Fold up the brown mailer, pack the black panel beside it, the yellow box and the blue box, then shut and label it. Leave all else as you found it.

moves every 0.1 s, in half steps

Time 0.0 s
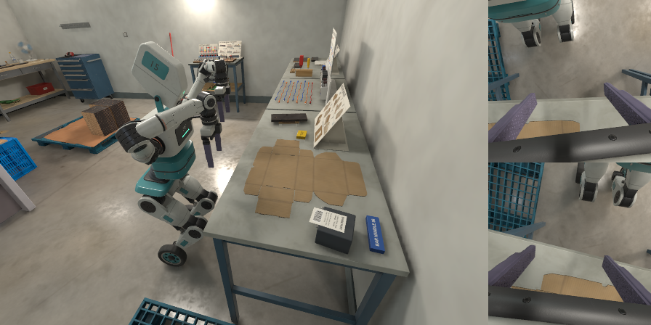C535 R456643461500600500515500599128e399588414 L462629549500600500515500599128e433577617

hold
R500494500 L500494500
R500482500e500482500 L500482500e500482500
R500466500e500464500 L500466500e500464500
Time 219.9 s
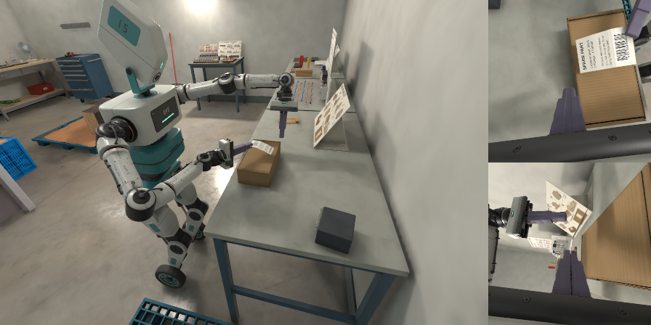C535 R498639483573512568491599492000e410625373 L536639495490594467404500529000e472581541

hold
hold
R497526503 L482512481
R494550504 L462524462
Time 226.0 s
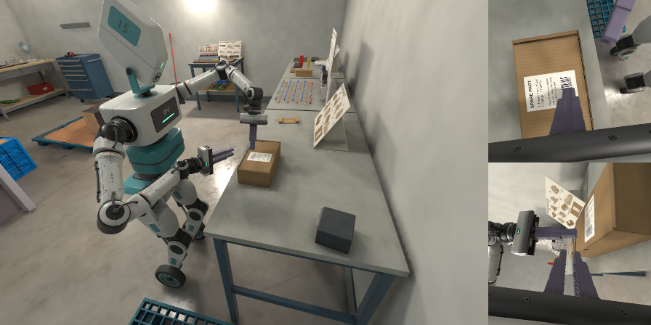C535 R475643476573512568491599492013e390630365 L499649490490594467404500529000e465571573

R499500502500500500540 L494448565502500501540e471478551
R501500503500500500540 L494458580500500500540e465484561
R500500500500500500540 L492460584500502500540e461492564
R500500500500500500540 L493464576499502502531
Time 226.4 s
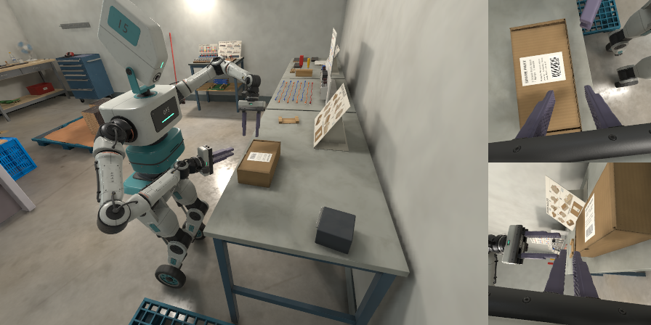C535 R475643477573512568491599492021e390630365 L497639508491594467404501529067e457568586

R500500500500500500540 L495472561501500503500
R500502500500500500538 L498484534502500501500
L500496511
R501500498
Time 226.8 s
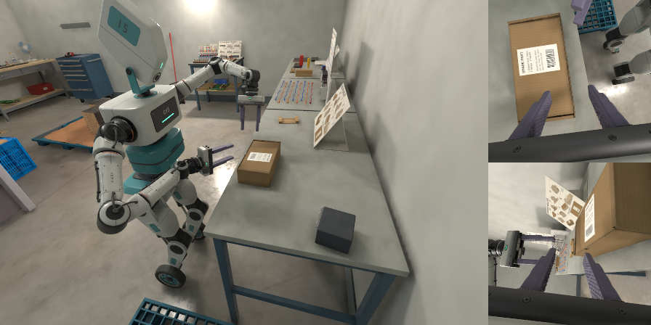C535 R475643477573512568491599492057e390630365 L496636514490594467404500530069e453568592

hold
L500500500
hold
hold
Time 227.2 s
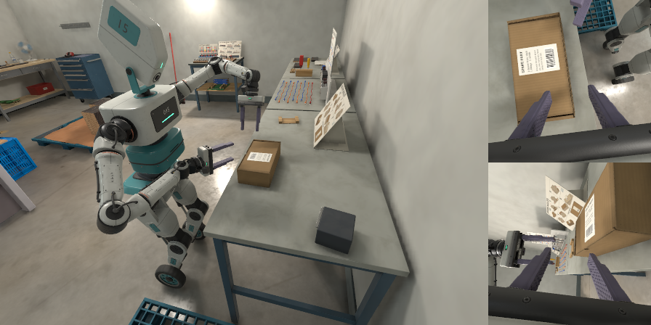C535 R475643477573512568491599492070e390630365 L496636514490594467404500530069e453568592

hold
hold
hold
hold
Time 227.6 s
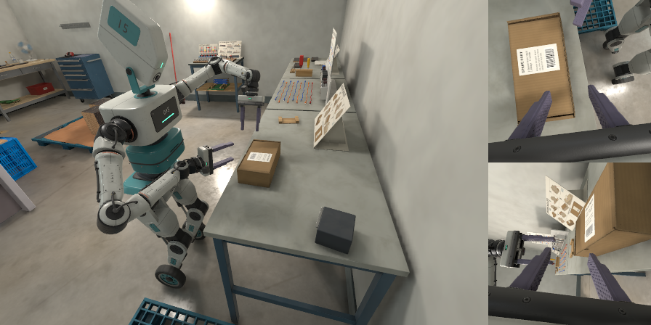C535 R475643476573512568491599492070e390630365 L496636514490594467404500530069e453568592

done
